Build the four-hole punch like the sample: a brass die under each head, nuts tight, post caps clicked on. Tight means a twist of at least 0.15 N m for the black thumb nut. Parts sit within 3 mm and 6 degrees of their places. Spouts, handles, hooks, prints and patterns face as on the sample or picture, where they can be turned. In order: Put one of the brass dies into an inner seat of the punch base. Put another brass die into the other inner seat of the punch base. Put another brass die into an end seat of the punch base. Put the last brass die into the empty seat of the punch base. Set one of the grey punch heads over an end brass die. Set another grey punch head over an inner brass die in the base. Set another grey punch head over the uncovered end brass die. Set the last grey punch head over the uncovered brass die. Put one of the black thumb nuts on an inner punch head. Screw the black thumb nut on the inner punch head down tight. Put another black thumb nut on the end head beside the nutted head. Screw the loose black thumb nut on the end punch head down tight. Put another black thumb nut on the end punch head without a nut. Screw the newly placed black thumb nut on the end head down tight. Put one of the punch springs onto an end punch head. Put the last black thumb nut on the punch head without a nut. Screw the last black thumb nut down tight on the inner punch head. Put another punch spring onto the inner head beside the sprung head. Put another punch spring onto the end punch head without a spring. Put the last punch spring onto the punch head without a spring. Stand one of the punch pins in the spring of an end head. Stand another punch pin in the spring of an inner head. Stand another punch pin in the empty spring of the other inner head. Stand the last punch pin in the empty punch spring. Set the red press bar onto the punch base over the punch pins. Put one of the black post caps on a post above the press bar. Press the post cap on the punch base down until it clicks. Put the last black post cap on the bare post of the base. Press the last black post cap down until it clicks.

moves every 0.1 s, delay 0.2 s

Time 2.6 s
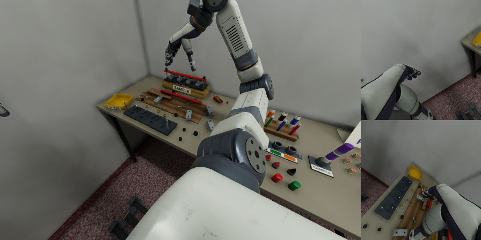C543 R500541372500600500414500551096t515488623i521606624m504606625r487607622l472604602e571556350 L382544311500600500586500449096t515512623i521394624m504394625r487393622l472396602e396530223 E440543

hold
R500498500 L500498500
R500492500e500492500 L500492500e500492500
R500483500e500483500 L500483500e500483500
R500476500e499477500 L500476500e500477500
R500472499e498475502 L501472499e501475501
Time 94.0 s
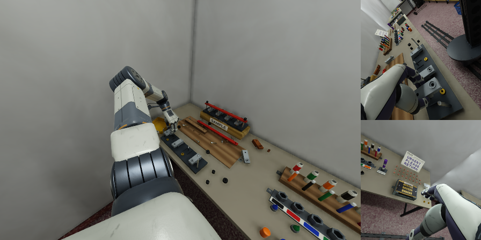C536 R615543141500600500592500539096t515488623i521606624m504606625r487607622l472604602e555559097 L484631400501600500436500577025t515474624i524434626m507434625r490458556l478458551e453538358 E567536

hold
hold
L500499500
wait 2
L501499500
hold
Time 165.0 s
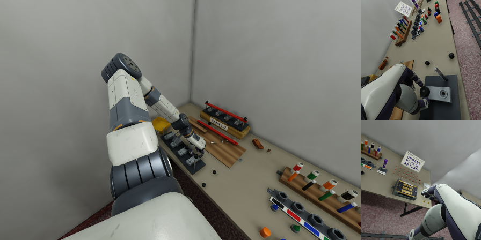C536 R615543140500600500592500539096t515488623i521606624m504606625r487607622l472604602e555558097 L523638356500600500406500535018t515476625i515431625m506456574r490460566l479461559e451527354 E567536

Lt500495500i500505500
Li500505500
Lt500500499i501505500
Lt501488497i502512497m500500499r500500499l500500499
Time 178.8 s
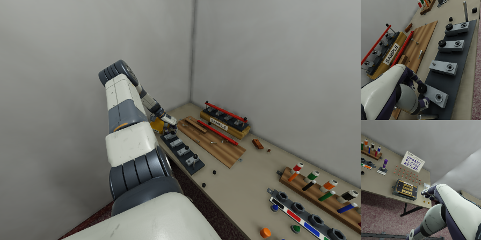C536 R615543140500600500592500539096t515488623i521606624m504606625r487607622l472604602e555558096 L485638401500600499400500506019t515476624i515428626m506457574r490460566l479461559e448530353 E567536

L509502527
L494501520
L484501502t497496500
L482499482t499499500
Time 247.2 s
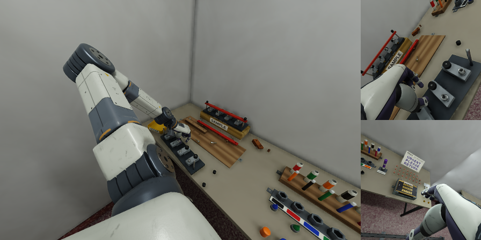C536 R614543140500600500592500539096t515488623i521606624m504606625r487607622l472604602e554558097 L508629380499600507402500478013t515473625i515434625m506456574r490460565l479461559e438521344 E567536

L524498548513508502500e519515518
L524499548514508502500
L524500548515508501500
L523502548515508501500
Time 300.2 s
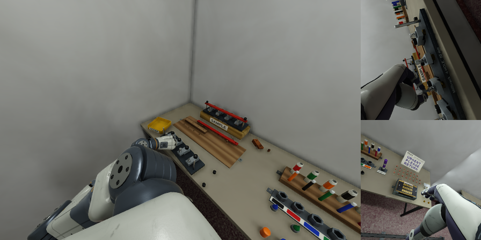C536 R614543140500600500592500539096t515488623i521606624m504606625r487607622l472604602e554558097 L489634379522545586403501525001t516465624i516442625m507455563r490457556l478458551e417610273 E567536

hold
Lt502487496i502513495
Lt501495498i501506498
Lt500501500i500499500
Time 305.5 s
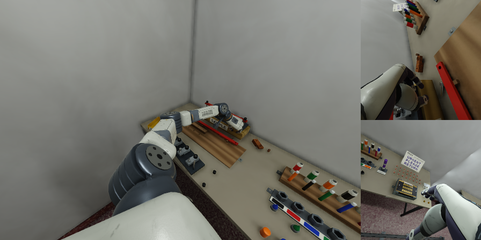C536 R614543140500600500592500539096t515488623i521606624m504606625r487607622l472604602e554558097 L593634401531586540421500561008t515469625i516437625m506456574r490460566l479461560e490583361 E567536

hold
hold
L499510500e501500500
L499520500
L500524500
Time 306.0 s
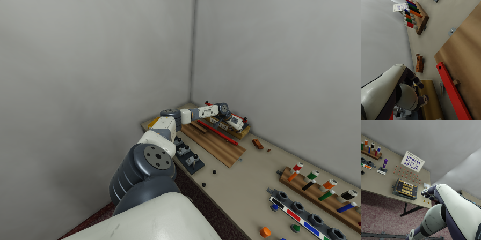C536 R614543140500600500592500539096t515488623i521606624m504606625r487607622l472604602e554558097 L592635401531587540421500561008t515469625i516437625m506456574r490460566l479461560e490582361 E567536

L500524500
L500520500
L500517500
L500512500
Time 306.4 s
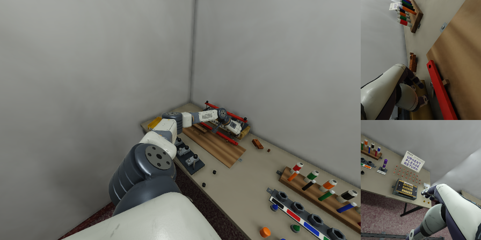C536 R614543140500600500592500539096t515488623i521606624m504606625r487607622l472604602e554558096 L592645401531587540421500561008t515469625i516437625m506456574r490460566l479461560e491586360 E567536

L499509501
L500504500
hold
hold
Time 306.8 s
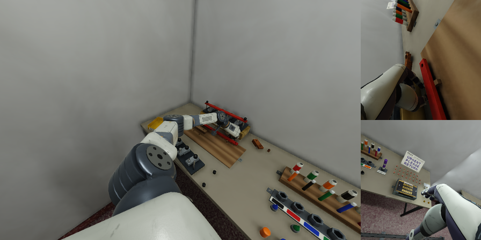C536 R614543140500600500592500539096t515488623i521606624m504606625r487607622l472604602e554558097 L592649402531587540421500561008t515469625i516437625m506456574r490460566l479461560e493588359 E567536

L500500500
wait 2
L500502500
hold
L500503500
hold
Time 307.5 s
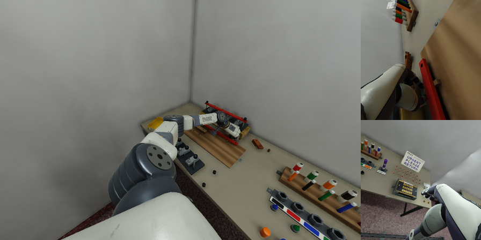C536 R614543140500600500592500539096t515488623i521606624m504606625r487607622l472604602e554559097 L592649401531586540421500561008t515469625i516437625m506456574r490460566l479461560e493588359 E567536

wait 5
Lt500494500i500504500
hold
Lt500494500i500505500
Lt501494500i501506500
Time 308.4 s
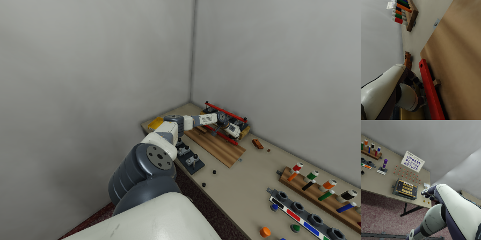C536 R614543140500600500592500539096t515488623i521606624m504606625r487607622l472604602e554559097 L592649402531586540421500561005t514467625i515438626m506456574r490460566l479461560e493588359 E567536

Li501506500
Lt500495500i501507500
Lt500495500i501508499
Lt500495498i501507497m500500499
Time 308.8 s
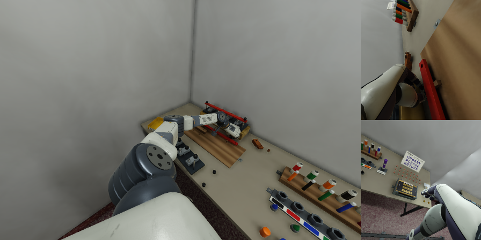C536 R614543140500600500592500539096t515488623i521606624m504606625r487607622l472604602e554559097 L593649401531586540421500561000t515461625i516442627m506456574r490460566l479461560e493588359 E567536

Lt501491497i502510496m500500497r500500497l500500498
L499503501t502490496i502511496l501500497
Lt501492497i501509497m500500497r500500497
Lm500500497r500500497l501500497
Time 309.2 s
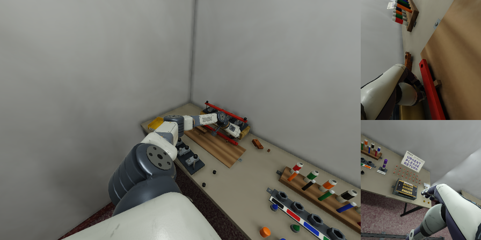C536 R614543140500600500592500539096t515488623i521606624m504606625r487607622l472604602e554559097 L593649402531586540421500561000t515459625i516444626m506456573r490460565l479461559e493588359 E567536

L499502501m500500497r500500497
Lt502493498m500500497r500500497l500500498
hold
Lm500500498r500499499l500499499
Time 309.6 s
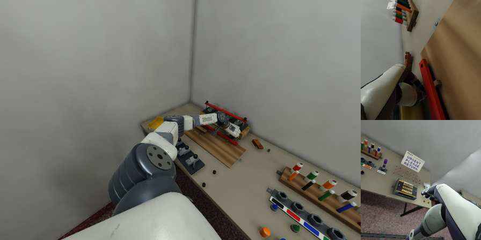C536 R614543140500600500592500539096t515488623i521606624m504606625r487607622l472604602e554559097 L593649402531586540421500561000t515459624i516444626m507456569r490460561l479461555e493588359 E567536

hold
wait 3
L501502499
L503502497500499501500
L507502493
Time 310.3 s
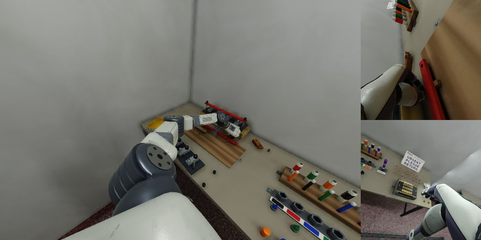C536 R614543140500600500592500539096t515488623i521606624m504606625r487607622l472604602e554559097 L593649402531586540421500561000t515459624i516445626m507456567r490459560l479460554e493588359 E567536

L510502489
L513502484t503491497i501507498r500499499l500499499
L516502481
L518502479
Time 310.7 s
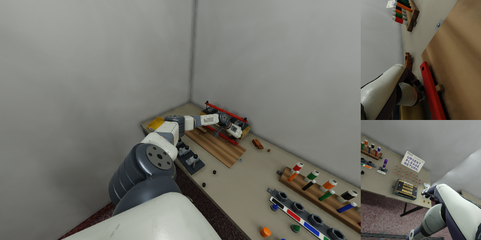C536 R614543140500600500592500539096t515488623i521606624m504606625r487607622l472604602e555559097 L596649398530587540420500560000t514459624i516446626m507456567r490459560l479460554e494588358 E567536

L520502477
L521502475
L522502474
L522502475
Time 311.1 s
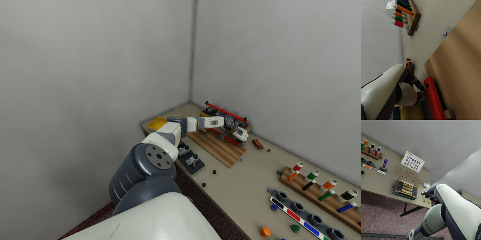C536 R614543140500600500592500539096t515488623i521606624m504606625r487607622l472604602e555559097 L603649390530587540420500560000t514459624i516445626m507456567r490458559l479459553e498589357 E567536

L521502475
L519502477e513500497
L517502479e512499497
L515502482e511500497
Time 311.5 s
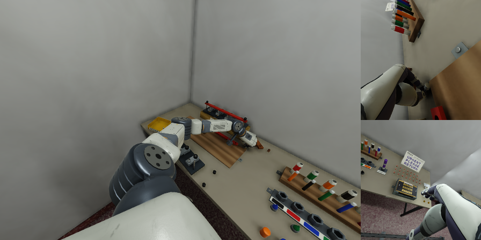C536 R614543140500600500592500539096t515488623i521606624m504606625r487607622l472604602e554559097 L611649380530587540420500560000t514459624i516445626m507456567r490458559l479459553e503590356 E567536

L512502486
L508502490
L505502493
hold
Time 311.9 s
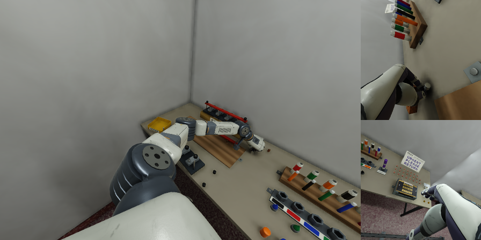C536 R614543140500600500592500539096t515488623i521606624m504606625r487607622l472604602e555558097 L617649374530587540420500561000t514459624i516445626m507456567r490458559l479459553e507589355 E567536

hold
Lt504491497
hold
hold
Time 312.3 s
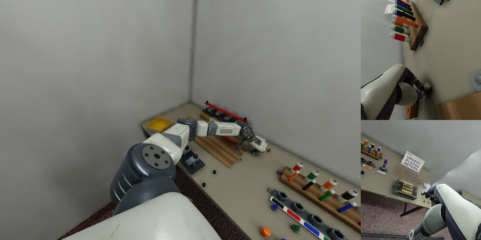C536 R614543140500600500592500539096t515488623i521606624m504606625r487607622l472604602e555558097 L618649372530587540420500561000t515459624i516445626m507456567r490458559l479459553e507589355 E567536

Lt502496499i500503499
Lt499500500i500501500
Lt500502500i500498500
Lt500504500i499496500
